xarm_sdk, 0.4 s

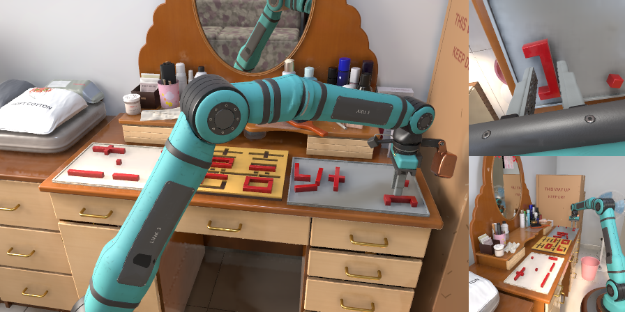R 476 -736 53, 0 1 -100, 100 -1 0, 26. Camera -555 -415 696, 87 12 -48, 13 -99 -2
arm.set_servo_cartesian([475.6, -736.1, 52.8, -179.9, -0.5, 89.3])
arm.set_gripper_position(200)

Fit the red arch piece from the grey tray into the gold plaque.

arm.set_servo_cartesian([474.8, -742.2, 48.4, -179.9, -0.3, 89.2])
